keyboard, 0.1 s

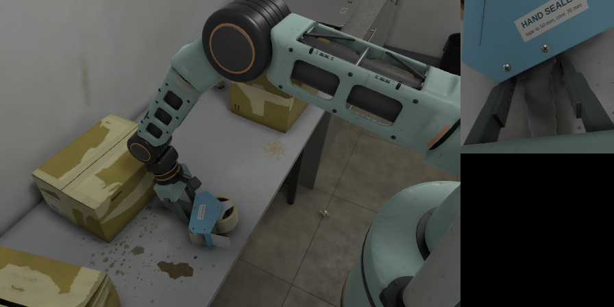R -98 780 574, 33 93 -14, -38 0 -93, 50. Camera 791, 0 70 71, 100 0 0

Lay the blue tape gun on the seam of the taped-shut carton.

> x40
